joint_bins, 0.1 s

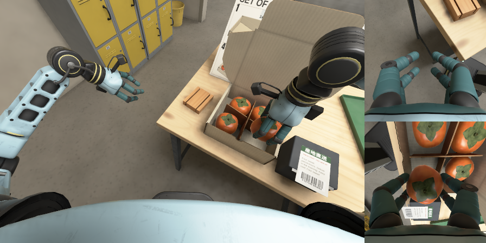R joints -42 110 52 139 106 -84 92, 326 -230 117, 0 -1 -100, 87 -49 0, 56, tips 19 -37 131, 19 35 131, -19 35 131, -19 -38 131. L joints 28 53 -23 112 -101 76 -116, 499 189 64, 30 -54 -79, -87 -49 0, 23, tips 19 20 131, 19 -19 131, -19 -20 131, -19 20 131. Torso joints 599. Base. Camera 121 2 483, 51 2 -86, 3 -100 0

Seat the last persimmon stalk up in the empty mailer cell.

128 129 128 128 128 128 128 95 128 128 128 128 128 128 128 128 128 128 128 128 128 128 128 128 128 128 128 54 128 128 128 128 128 128 128 128 128 128 128 128 128 128 128 128
